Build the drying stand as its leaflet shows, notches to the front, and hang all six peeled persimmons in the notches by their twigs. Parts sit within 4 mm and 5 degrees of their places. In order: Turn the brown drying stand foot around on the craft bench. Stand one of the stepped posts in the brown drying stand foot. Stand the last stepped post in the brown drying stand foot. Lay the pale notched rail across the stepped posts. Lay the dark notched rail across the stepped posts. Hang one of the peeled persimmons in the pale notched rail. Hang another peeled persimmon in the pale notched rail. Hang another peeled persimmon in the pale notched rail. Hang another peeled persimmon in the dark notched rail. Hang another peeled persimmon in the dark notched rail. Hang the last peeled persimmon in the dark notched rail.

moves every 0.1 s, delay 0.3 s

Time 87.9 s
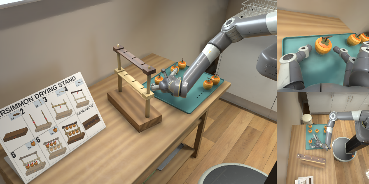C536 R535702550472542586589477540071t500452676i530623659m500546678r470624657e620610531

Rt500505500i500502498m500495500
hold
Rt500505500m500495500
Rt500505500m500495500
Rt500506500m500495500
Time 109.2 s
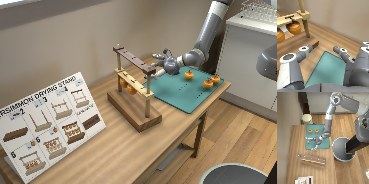C536 R520674535420550532534495594068t500454676i530622659m500544678r470623658e614551535

R523505515497517495500
R525506513497518495500
R527505511497518495500
R529505510497517495500
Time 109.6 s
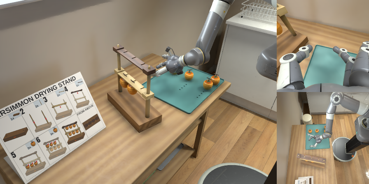C536 R529676542432557546555498584068t500454676i530622659m500544678r470623659e614549535

R530504508497517495500
R532504507498518494500
R533504504498518494500
R535503502498517494500
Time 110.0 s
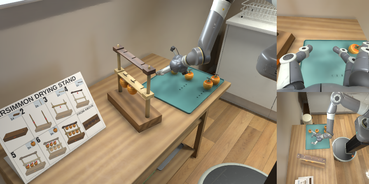C536 R543679547450564559574497567068t500454676i530622659m500544678r470623659e615547534

R536502501498517494500
R537502499498518494500
R538501496498518493500
R539500494498517493500
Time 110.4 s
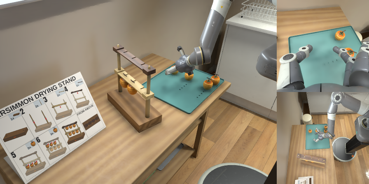C536 R559680548472569566589492546068t500454676i530622659m500544678r470623659e613545533

R539499492499517493500
R540497491499517493500
R539496488499517492500e494494495
R539495485498517492500e495495495
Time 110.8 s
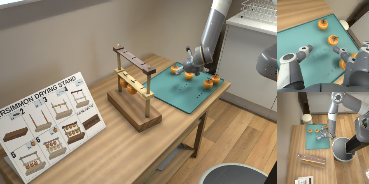C536 R579680545499573568597484518068t500454676i530622659m500544678r470623659e611542531

R537496484499517493500e494496495
R534497485499515493500
R526503488499512494500
R517512494500507496500
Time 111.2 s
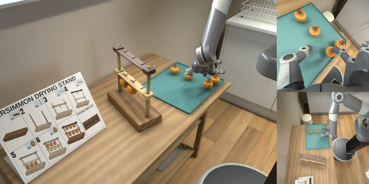C536 R594678539521574564597475497068t500454676i530622659m500544678r470623659e610540529

R509518499500504498500
R504520503e498520506
R502520504e499520506
R503519503e498518504
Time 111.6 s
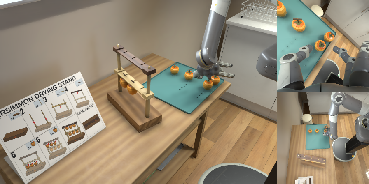C536 R603683536533573560594469486068t500454676i530622659m500544678r470623659e606543528

R501513502e500513503
R500505501
R500501500
hold
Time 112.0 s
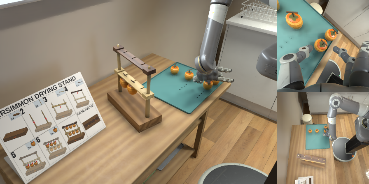C536 R604691538533572560594469485068t500454676i530622659m500544678r470623659e606551530

hold
hold
R502508503
R504517506
R504518507499499500500
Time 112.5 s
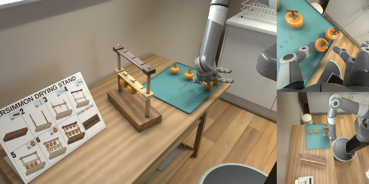C536 R604691538533573560594469485068t500454676i530622659m500544678r470623659e606552530

R503515507
R503512505e505511505
R503510504
R502506503
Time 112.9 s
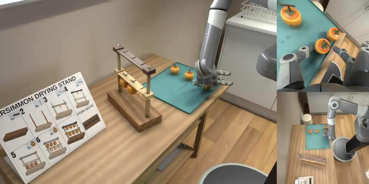C536 R606699541533573560594469486068t500454676i530622659m500544678r470623659e607557532

hold
hold
Rt500504500i500502498m500496500r500502498
Rt500505500m500495500
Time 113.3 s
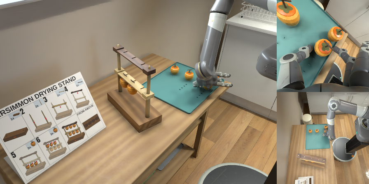C536 R606701542533573560594469486068t500454676i530622659m500544678r470623659e608560533

Rm500495500
Rt500505500i500503497m500495500
Rt500505500m500495500
Rt500505500m500495500
Rt500505500m500495500
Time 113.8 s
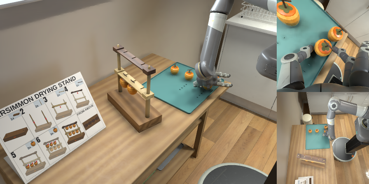C536 R606701542533573560594469486057t500459676i530621660m500539678r470622660e608560533

Rt500501500m500500499
Rt500502500i500503497m500495499r500502498
Rt500505499i500500499m500490498r500499501
Rt500508498i500496503m500486497r500495504
Ri500494505m500488497r500492506
